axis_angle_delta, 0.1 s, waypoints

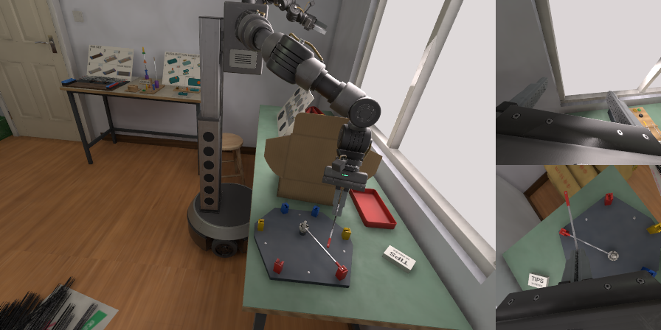R 349 -805 931, -10 -41 -91, -90 43 -9, 3. L 507 349 1338, 93 -17 -34, -25 -95 -21, 110. Base. Camera 67 -1347 1395, 3 85 -52, 100 1 7

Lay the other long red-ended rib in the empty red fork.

right position: -8.1 1.3 -6.2; rotation: 0.02 0.60 -0.80 6.2; gripper: 0.0
left position: 0.0 0.0 0.0
